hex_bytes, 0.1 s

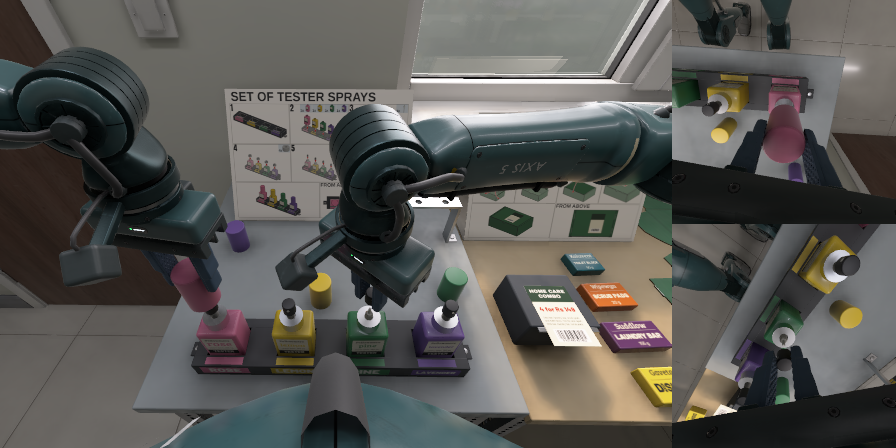R 44 325 203, 7 100 7, -73 0 68, 17. L -173 294 208, 0 100 0, -98 0 17, 40. Base. Head 0 45. Camera 508, 0 70 71, 100 0 0

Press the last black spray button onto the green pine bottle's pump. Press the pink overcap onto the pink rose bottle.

80380181F8028047DFE88800800800800800800AC2800800800800800
